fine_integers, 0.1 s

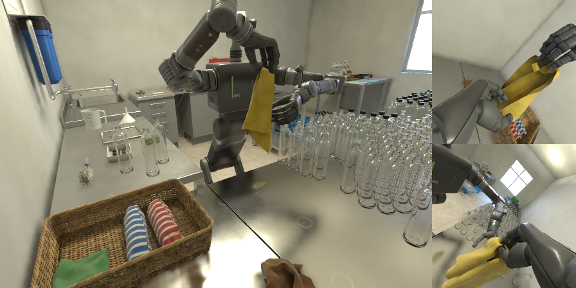R 491 -187 532, 3 29 -96, -22 93 28, 0, tips 18 48 121, 22 60 126, 4 51 123, -12 50 122, -27 53 109. L 462 -130 395, -26 -93 -24, -96 25 8, 31, tips 16 -26 124, 21 -70 125, 4 -73 125, -12 -73 122, -27 -75 109. Base. Camera 1111 -640 604, -84 38 -38, 43 90 -4
49088,-18749,53221,-3366,30329,4434,0,1843,4773,12060,2167,6031,12638,379,5123,12304,-1247,5023,12183,-2742,5286,10914,46155,-12960,39550,12068,-14660,8487,3113,1551,-2567,12384,2099,-7032,12527,412,-7328,12491,-1249,-7301,12168,-2718,-7524,10931,0,0,0

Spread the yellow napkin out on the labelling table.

49077,-18752,53234,-3369,30330,4428,0,1899,6577,11131,1946,3981,11802,419,4793,12125,-1247,5015,12183,-2748,5281,10915,45488,-14475,39040,12077,-14648,8509,3569,1512,-2181,12416,2100,-7181,12526,412,-7194,12501,-1251,-7271,12170,-2709,-7585,10931,-2,-4,-1
